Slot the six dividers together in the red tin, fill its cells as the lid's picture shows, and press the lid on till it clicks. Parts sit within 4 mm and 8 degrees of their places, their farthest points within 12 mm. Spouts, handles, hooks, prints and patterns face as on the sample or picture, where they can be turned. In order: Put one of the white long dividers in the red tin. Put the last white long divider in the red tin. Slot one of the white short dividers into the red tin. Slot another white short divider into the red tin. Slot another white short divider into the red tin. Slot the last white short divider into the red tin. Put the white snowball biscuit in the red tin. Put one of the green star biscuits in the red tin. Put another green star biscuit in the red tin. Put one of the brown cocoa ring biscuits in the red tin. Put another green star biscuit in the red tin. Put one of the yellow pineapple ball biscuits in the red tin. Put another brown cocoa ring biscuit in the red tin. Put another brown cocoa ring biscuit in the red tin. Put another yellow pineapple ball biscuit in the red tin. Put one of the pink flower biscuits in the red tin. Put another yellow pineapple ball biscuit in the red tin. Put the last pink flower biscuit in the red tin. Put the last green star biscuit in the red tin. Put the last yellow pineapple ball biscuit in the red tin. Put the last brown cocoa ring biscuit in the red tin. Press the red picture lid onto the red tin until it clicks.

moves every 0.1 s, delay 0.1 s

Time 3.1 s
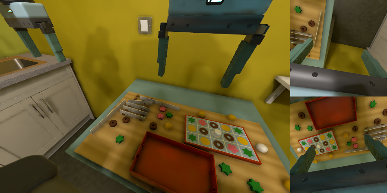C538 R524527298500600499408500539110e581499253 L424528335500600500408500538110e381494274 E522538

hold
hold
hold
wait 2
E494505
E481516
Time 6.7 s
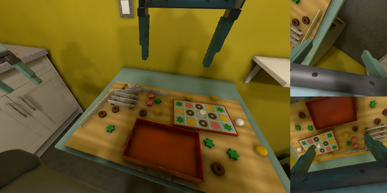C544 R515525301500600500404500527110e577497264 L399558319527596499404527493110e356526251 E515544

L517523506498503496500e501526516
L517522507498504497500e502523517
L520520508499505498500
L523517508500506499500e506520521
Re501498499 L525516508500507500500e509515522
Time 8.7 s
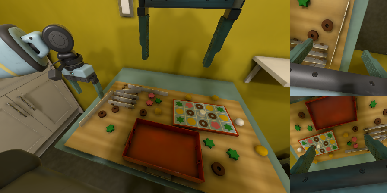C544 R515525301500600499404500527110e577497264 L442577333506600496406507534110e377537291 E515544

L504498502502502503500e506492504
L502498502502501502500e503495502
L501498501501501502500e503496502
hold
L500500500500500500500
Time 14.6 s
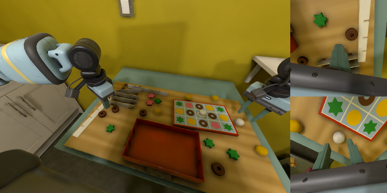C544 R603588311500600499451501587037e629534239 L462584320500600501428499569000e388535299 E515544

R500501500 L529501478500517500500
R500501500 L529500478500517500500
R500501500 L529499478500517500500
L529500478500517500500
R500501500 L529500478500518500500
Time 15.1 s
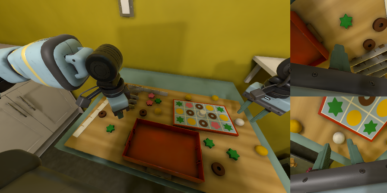C544 R603589311500600499451501587037e629534239 L478584307499600501455499589000e402533307 E515544

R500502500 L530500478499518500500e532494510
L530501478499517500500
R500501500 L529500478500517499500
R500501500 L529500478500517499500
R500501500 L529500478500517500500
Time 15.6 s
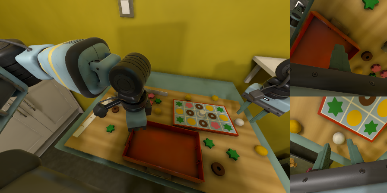C544 R603590311500600499451501587037e629534239 L495584295500600500487500599000e420531312 E515544

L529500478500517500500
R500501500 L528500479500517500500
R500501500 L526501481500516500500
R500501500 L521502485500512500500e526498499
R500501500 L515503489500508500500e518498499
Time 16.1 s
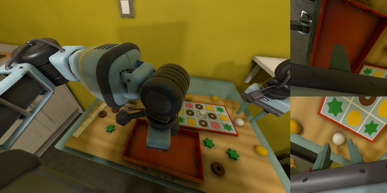C544 R603590311500600499451501587037e629534239 L510584283500600501519499598000e440531314 E515544

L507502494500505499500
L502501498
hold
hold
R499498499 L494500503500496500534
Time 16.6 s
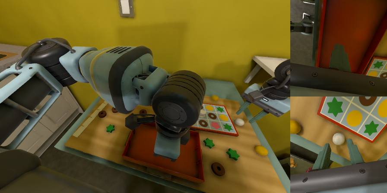C544 R603590311500600499451501587037e629534239 L514585280500600501527499596000e445531313 E515544

R498495497 L487500507500492500500
R494493494 L479500510500488500500
R492494491 L473501513500485500500
R490495489 L470501514500484500500
R489496489 L468501515500483500500
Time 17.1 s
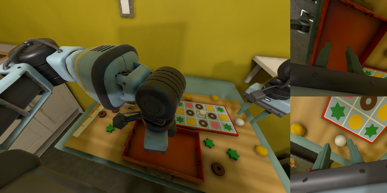C544 R600588308500600499451501587037e629534237 L506585284500600501510499599034e434531314 E515544

R489496489 L468501515500482500500e461500496
R490496488500500500500 L467501516500482501500e460498493
R490496488 L468501515500482501500
R489496488 L468501515500482500500
R489496489500500500500 L468501516500483500500
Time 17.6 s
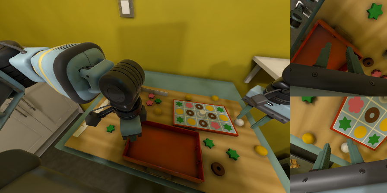C544 R595586302500600500451500587037e631533234 L488586293500600501476499597034e413532311 E515544

R490496489 L468502515500483500500
R490496488 L468502515500482500500
R490496488 L469501515500482500500
R489496489 L469501516500482500500e469501482
R489496489500500500500 L468501516500482500500
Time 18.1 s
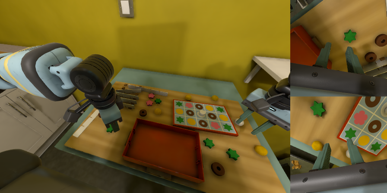C544 R589584296500600500451500587037e632532232 L470587301500600500445500584034e393535303 E515544

R489496488 L468501515500483500500
R489497488 L468502515500483501500
R490497488 L468501516500482501500
R490497488 L469501516500482500500
R490498489 L470501514500483500500
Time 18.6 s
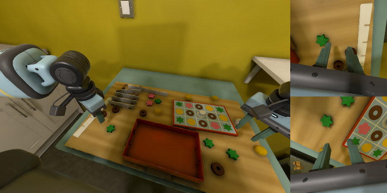C544 R583582289500600500451500587037e632531231 L453588310500600500420500561034e378537292 E515544

R490499490e501495497 L472502513500485500500
R492499492 L478505511500488500500
R495499494500500500500 L485507508500491500500
R498500497 L493505504
L498502501
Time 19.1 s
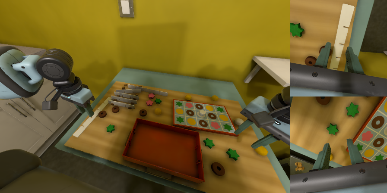C544 R578581284500600500451500587037e632529230 L439589317500600500407500538034e370540283 E515544

hold
R500500500
L500502500
L501510499
L501519499501500501500e499503500
L500521499e501501501
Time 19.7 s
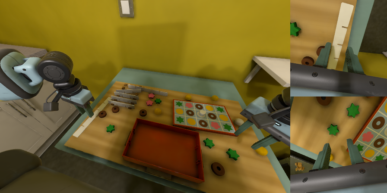C544 R578581284500600500451500587037e632529230 L439592317500600500407500537034e370540283 E515544

L500517500500500500500
L501512500
L500508500
L500504500
L500502500
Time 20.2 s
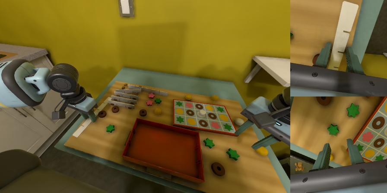C544 R578580284500600500451500587037e632529230 L439600317499600501407499537034e370541283 E515544

hold
hold
L500502500500500500488
hold
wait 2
R498500501500499500477 L499496500
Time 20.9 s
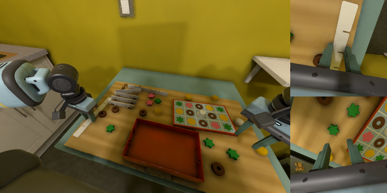C544 R578581284500600500451500587037e632529230 L439600317500600500407500537026e370541283 E515544

R497500502501498500500 L499486500500500501495
R495500503502498501500 L501474500500502501500
R493500503503497502500 L505464500501505501500
R492499504504496502500 L509467501501509502500
R491499505504496503500 L513482501501514504500
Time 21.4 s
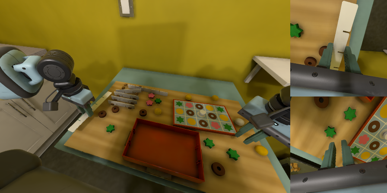C544 R575580285498600504447496585014e632530230 L441588317499600502409498542026e371539284 E515544

R490499506503495503500 L515494501502517504500
R491499506503495503500 L516498502503518504500
R491499505504496502500 L516499501503519504500
R490499505504496502500 L516499501503518503500e514494512
R490498505504495503500 L516499502503518503500e513493511
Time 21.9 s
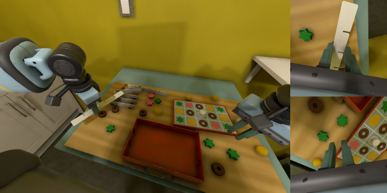C544 R570580288493599510441488580014e632530232 L449584317492599508429489569026e378536292 E515544

R491498505503495503500 L516499503504518503500
R491498505503496503500 L517499502504518503500
R490498506504496503500 L517498502504518502500
R490498505504495503500 L517498502504518502500
R490498505503495503500 L517498502504518502500
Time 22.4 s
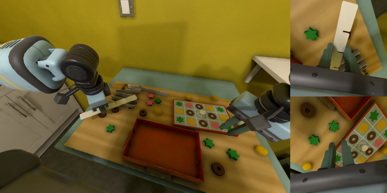C544 R565579291486598516435479573014e631531233 L458584318492598518457481588026e386534298 E515544

R490498505503496504500 L517498502504518502500
R491497505503496504500 L517498502505518501500
R491497505503495503500e499498501 L518498501505518500500e509495505
R490497505503495503500 L518498502505518500500
R490497505503496503500 L518498502504518500500
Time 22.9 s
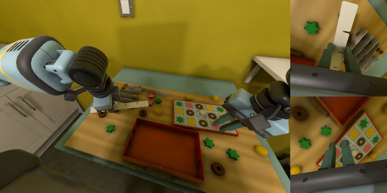C544 R560577294479596520430471565014e631531234 L468583319497596528490472595026e392532302 E515544

R490497505503496504500 L518497502504518500500
R490497505503496504500 L518497501505518500500
R490497504503495503500 L519497501505518499500
R490497504503495503500 L519498501505518499500
R490497505503496504500 L519498501504518499500
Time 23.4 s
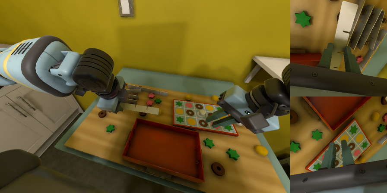C544 R554576297471593523427463557014e630532236 L478581320509593536522463590026e396532304 E515544

R490497505503496504500 L519497501504518498500e504497501
R490497505502495504500 L518497501504518498500e503499501
R490497504502495504500 L518497501504518497500e503503501
R490498505503496504500 L519498501504518497500e502504501
R490498505503496504500 L519498500504518497500e502503501
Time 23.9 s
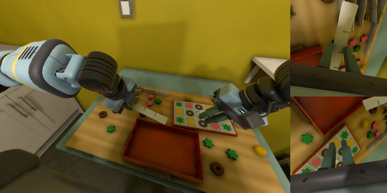C544 R549575300462589525426455549014e629534238 L489581321525590537550456574026e398533305 E515544

R491496504502495504500 L519497500504518497500e501503501
R490496504502495504500 L519496500503518496500e501503501
R490498504502496504500 L519498499503518496500
R490497505502496503500 L519498499503518496500
R490497505502496504500 L519497499503518496500
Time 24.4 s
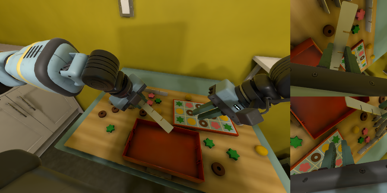C544 R544573302454585525426448542014e628536240 L498578320540586532567448553026e399534306 E515544

R490497504502495504500 L519497499502518496500
R491498504502495504500 L519498499502518496500
R490498504502496504500 L519498498502518495500
R490498504502496504500 L518498498501518495500
R490498504502495504500e498503504 L518498498501518495500
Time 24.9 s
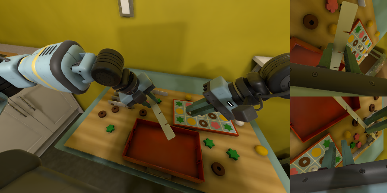C544 R537571304445580524427440532014e627538243 L510577320557580517577440522026e401538307 E515544

R490498504502496505500e497502504 L518498498501518495500e510505504
R491498504502496505500 L518498498500518495500e510503504
R490498504501495504500 L518498497500518495500e513507505
R490499504501495504500 L517499497500518496500
R491499504501496504500 L516498498500517496500
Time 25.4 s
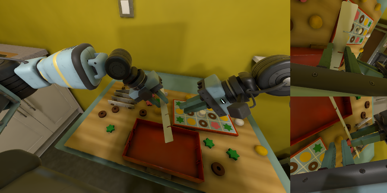C544 R532570307437575521429434524014e625540245 L520576318567574496574433496026e406541309 E515544

R494499503501497503500 L512499498500513496500
R497499501 L506500499
hold
hold
hold
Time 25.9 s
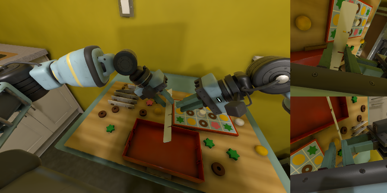C544 R530570308434572519431431521014e624542247 L524576318568572486570430485026e411545311 E515544

R498500501500499501500 L503500499500504499500
R496500501500499502500 L506500499499507499500
hold
L501500500500501499500
R500500500
